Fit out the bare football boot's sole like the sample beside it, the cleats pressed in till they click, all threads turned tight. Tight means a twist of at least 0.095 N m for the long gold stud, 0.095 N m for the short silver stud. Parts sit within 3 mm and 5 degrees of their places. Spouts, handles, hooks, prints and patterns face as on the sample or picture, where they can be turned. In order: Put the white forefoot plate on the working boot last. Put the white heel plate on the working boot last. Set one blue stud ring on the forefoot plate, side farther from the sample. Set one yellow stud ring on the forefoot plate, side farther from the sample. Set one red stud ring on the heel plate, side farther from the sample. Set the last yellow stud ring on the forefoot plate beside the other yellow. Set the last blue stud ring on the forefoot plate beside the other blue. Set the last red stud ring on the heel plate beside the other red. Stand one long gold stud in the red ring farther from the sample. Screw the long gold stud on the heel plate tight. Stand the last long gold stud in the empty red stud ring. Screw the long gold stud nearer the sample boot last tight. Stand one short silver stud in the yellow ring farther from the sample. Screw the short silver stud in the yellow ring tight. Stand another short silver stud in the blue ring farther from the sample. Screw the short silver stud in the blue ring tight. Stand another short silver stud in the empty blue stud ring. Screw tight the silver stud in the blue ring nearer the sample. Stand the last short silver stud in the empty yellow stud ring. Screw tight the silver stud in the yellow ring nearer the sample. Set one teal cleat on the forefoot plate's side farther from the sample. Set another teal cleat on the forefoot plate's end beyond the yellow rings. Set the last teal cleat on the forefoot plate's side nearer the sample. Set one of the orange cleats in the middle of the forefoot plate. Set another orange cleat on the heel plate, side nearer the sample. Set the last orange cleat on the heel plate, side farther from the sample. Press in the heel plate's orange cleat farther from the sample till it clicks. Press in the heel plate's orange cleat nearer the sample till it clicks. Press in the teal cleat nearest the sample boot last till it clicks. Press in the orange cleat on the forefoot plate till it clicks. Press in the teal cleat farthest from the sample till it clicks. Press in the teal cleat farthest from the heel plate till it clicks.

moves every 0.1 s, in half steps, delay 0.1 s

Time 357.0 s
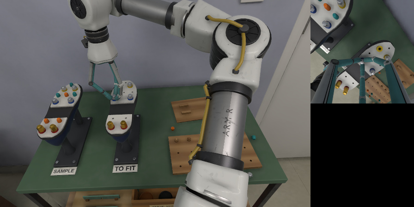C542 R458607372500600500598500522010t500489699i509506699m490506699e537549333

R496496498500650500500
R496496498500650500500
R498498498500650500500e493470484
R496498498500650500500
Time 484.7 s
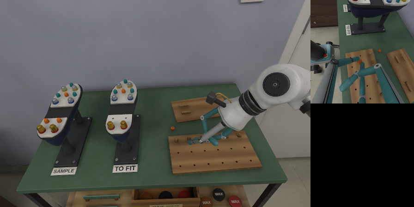C542 R522625338446583517558522578034t500483702i462478622m493505700e602598255

R439456514458526511500
R439456514458526509500
R441456514458526509500
R441456514458528509500
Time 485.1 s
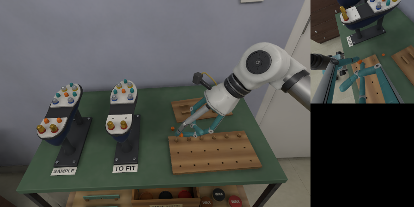C542 R512618340443582506567542561034t500483702i462478622m493505700e601589267

R441456514456526506500
R439456514456526506500
R439458514456526504500
R439458514456526502500e470454559
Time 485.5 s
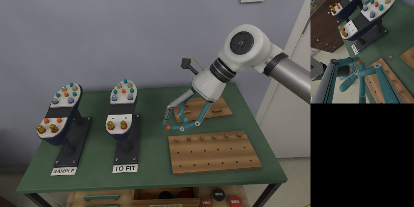C542 R503611342440580494572557539034t500483702i462478622m493505700e598582279

R439458514456526502500e468452557
R439458514456524500500
R437462514456524500500
R437466516456524498500
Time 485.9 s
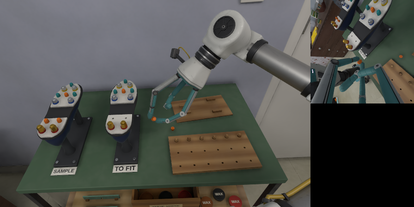C542 R493605343438576483575564513034t500483702i462478622m493505700e593574289

R433470514454524498500
R431476516454524496500
R429484516454522496500
R429492516454522494500e454476556
